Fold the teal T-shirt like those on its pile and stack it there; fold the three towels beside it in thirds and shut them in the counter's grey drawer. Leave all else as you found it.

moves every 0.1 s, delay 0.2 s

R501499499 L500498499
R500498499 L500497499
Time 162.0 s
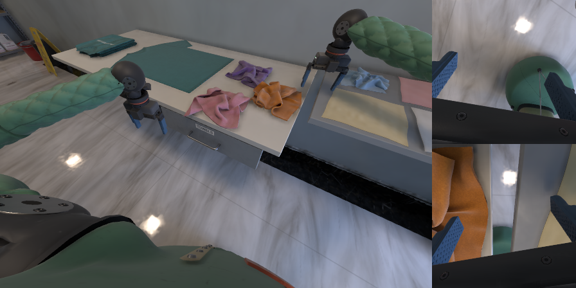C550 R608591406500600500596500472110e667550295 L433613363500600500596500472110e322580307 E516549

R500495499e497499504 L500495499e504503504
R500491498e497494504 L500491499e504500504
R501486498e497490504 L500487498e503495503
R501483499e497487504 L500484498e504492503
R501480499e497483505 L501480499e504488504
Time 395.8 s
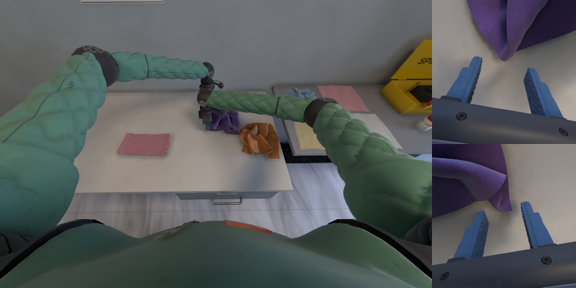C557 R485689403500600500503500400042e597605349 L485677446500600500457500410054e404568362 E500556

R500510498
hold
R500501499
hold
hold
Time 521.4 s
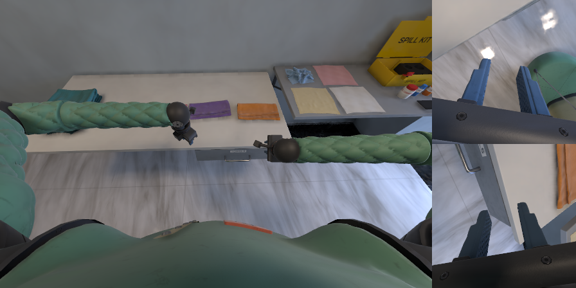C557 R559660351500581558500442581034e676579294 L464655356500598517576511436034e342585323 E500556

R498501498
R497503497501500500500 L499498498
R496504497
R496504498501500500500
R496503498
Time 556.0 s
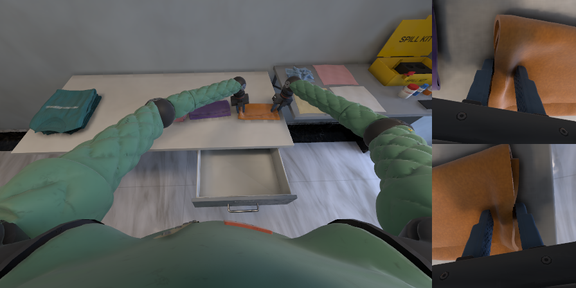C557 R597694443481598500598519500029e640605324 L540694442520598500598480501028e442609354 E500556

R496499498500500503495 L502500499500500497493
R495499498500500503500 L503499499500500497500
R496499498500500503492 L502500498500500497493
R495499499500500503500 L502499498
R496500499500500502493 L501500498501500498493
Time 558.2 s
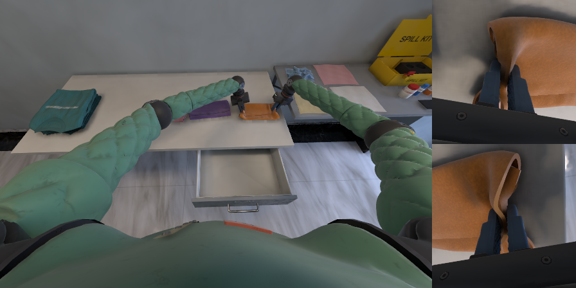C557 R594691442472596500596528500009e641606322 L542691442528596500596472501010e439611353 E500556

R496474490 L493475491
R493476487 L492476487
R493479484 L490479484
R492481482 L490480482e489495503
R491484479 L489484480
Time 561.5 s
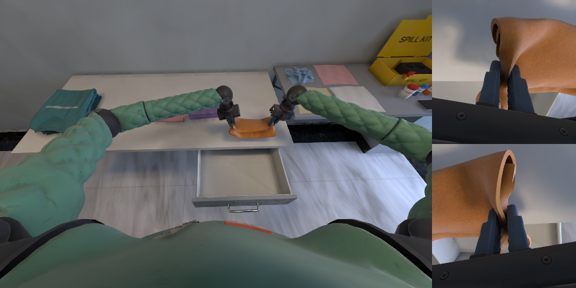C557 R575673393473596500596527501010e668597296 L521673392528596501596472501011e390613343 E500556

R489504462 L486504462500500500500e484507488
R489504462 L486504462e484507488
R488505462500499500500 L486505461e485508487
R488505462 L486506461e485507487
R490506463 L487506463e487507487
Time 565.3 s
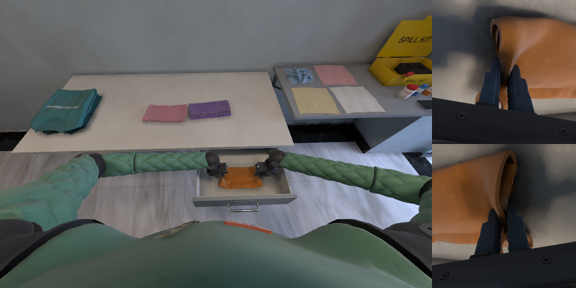C557 R560727341473596500596527503009e667617277 L507727339528596500596472503010e373640313 E500556

R499505499 L499505500e504499503
R499505499 L499505500
R499505499 L499505500
R500505499 L499505498
R500505499 L500504499
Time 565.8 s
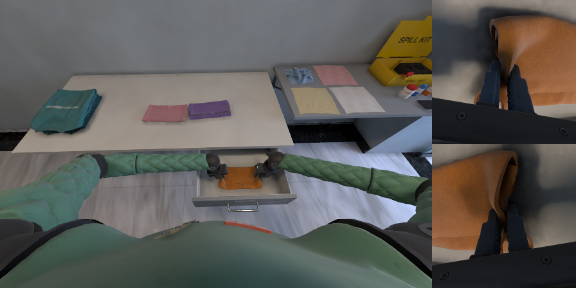C557 R560731341472596500596528502009e666619277 L507731340528596500596472503010e374640313 E500556

R500505499 L500505499
R499498499 L499498499
hold
hold
hold
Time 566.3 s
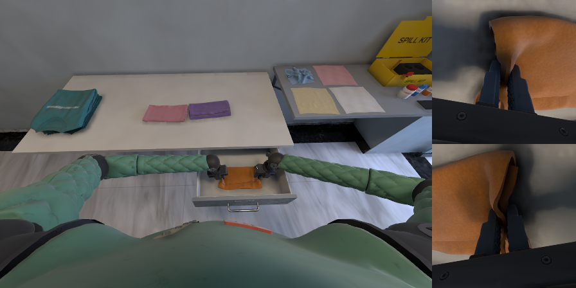C557 R560732342472596500596528503010e666619277 L507733339528596500596472504011e375641312 E500556

L500499500
hold
R500499499500500499511 L499499500500500500511
R502499499500500497500 L497499499500500502500
R504499499500500496523 L494499499500500504513
R505498500501500495500 L493498499500500506500
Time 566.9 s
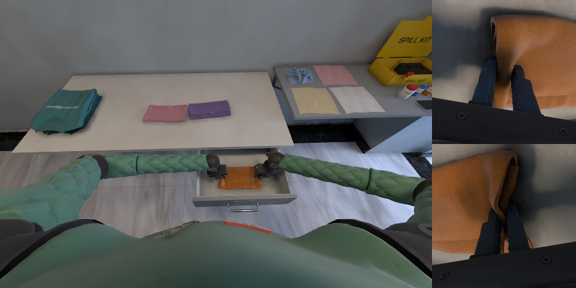C557 R560732341473596500596527502019e666619277 L507732340528596500596472504022e375641312 E500556

R507498500501500494511 L493498499500500506511
R507498499500500494500 L493498499500500506500
R506498499500500494500 L493498499500500505500
L495498499500500504500
R501497499500500498500 L497498499
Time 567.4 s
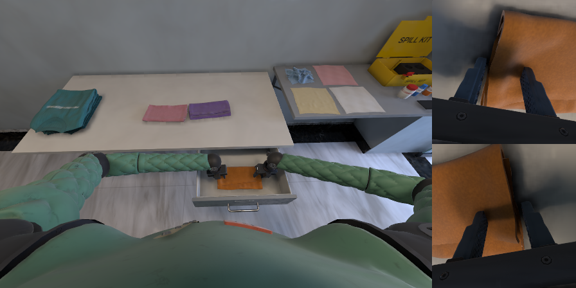C557 R564732341482598500598518503044e666619278 L504732339518598500598482504044e376640314 E500556

R500493499 L499494499
R500487499 L499487499
R499478500 L499478499
R499470500 L499471500e496489509
R498460501 L499460501e494484512
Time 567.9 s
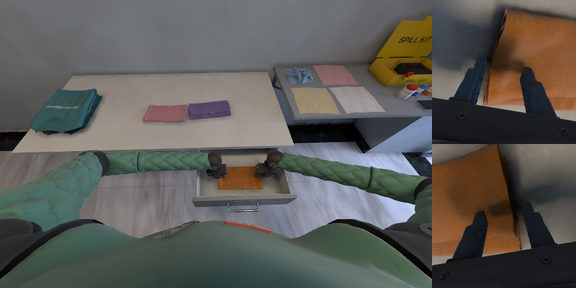C557 R565729341484599500599516503044e666618278 L503729339516599500599484504044e376639315 E500556

R496452502 L497452503e492481513
R495447505 L495447505e491480512
R494449506 L494450506e491480512
R496466504 L496467504
R497485501 L498485501
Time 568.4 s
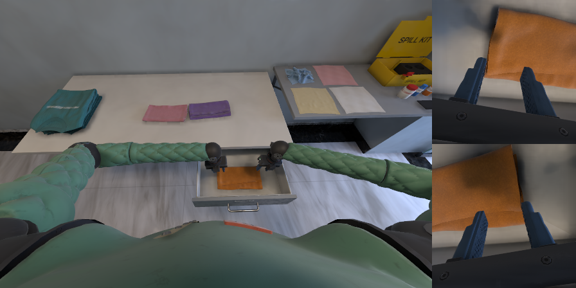C557 R563707343484599500599516503044e671610278 L502707341516599500599484504044e371632320 E500556

hold
R499499499
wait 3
L499500499
hold
hold
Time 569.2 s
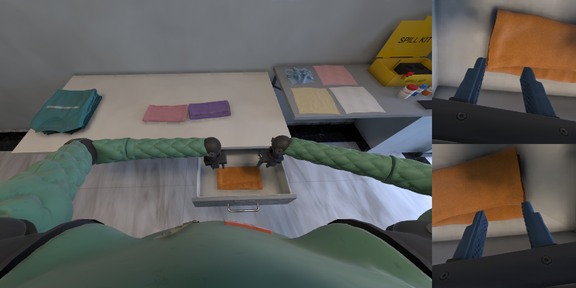C557 R563701344484599500599516503044e672607279 L501701342516599500599484504044e370628321 E500556

hold
R494481508500500500503 L494480508500500499503
R488465518 L488463519
R482459529 L482459531e486473512
R479470533e484503532 L480470536e489475512
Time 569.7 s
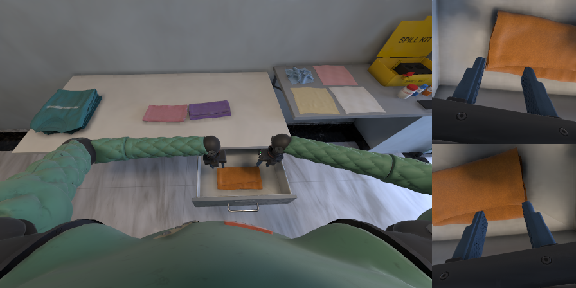C557 R561696346484599500599516503047e672607280 L500696344516599500599484504047e369627322 E500556

R478477539 L478477542e490477509
R477481540 L478481544e492480507
R477485541500499500500 L477485545500499500500e493482507
R476487543501498500500 L476488546500498500500
R476490543501498500500 L477491545501497500500
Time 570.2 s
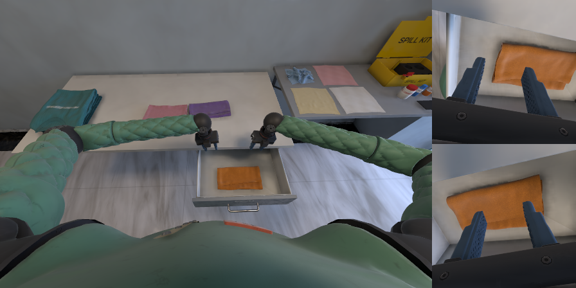C557 R551684364484599499599516503047e665608294 L490684364517599500599483504047e362615325 E500556

R476491545500498500500 L477492546501497500500
R476493545500498500500 L477493546501497500500
R476494545500498499500 L476494546500497500500e503489509
R477495546501498499500 L477495545500497500500
R477495547501498500500e462502536 L478495546501497501500
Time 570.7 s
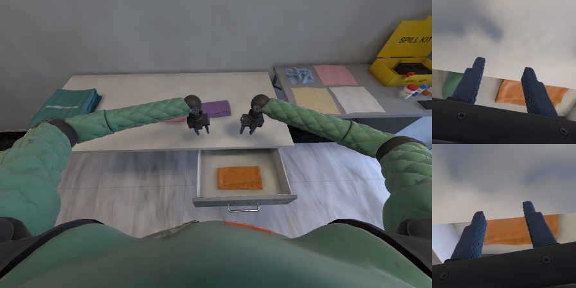C557 R539680387484599499599516506047e650612311 L478680388517599501598483509047e359608327 E500556

R480496547501498500500e462500534 L480497545501498501500
R481497548e459501533 L481498544501498500500
R482500547e458501531 L482500542
R481503548 L482502542
R483504548 L484504542
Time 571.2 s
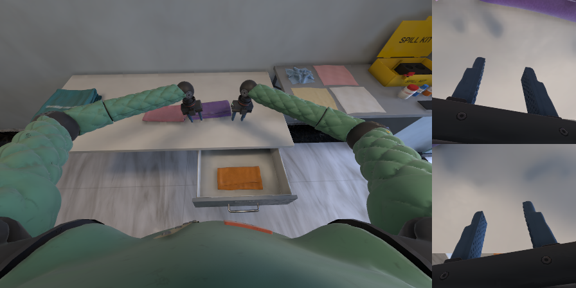C557 R529679412485599498598515509047e633612327 L468679411516599502598484513047e361604331 E500556

R484507547 L484506541
R486508544 L487508537
R487509542 L487508535e526501517
R490508537 L490508529
R493506531501500500500 L492506524
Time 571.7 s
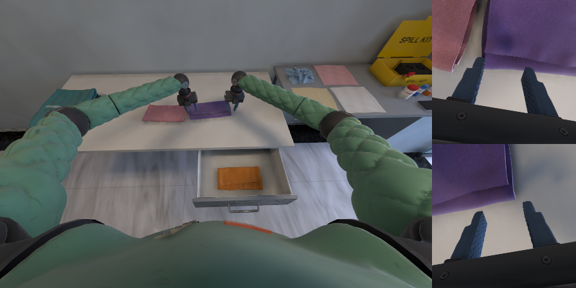C557 R520683436485599498598515509047e613612339 L460683432516599502598484513047e369603335 E500556

R495505523e464496515 L495506517
R497504516e469496513 L497503513
R499501508 L498501506
hold
L501498499
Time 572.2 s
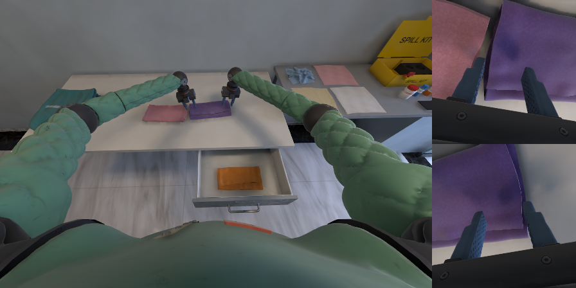C557 R517686449485599498598515510047e598610346 L456687442516599502598484513047e376603339 E500556

R501499499
hold
hold
R501499499 L502498499
R502499499 L503498500
